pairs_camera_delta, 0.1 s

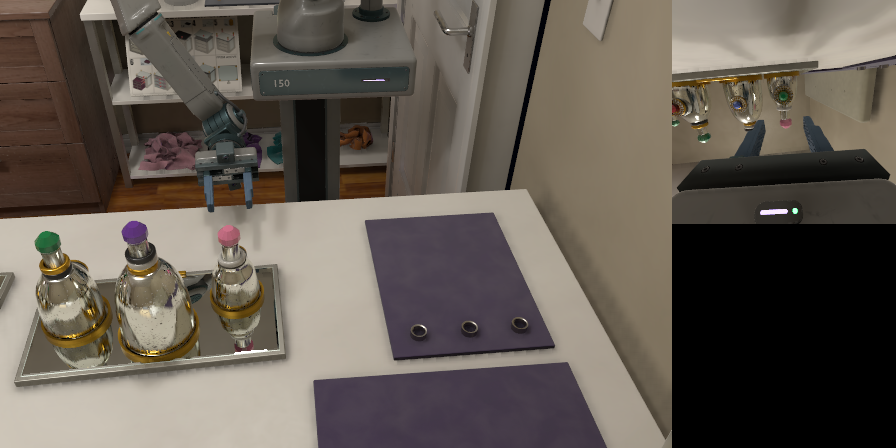R -185 -38 1113, 16 71 -69, 99 -10 13, 55. Base. Camera 769, 0 -77 -63

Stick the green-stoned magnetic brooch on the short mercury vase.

done
